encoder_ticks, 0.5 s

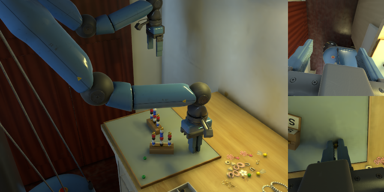R joints 12 25 61 0 -86 -104, 571 -317 23, 0 0 -100, 100 5 0, 11. L joints -1 38 70 0 -108 1, 645 204 196, 0 0 -100, 0 -100 0, 94. Torso joints 704. Base. Camera 141 -957 695, 30 80 -51, 93 -37 -3
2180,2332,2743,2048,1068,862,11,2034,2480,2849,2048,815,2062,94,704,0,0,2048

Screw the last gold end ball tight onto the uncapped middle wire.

2109,2258,2955,2048,930,934,8,2034,2480,2849,2048,815,2062,94,704,0,0,2048
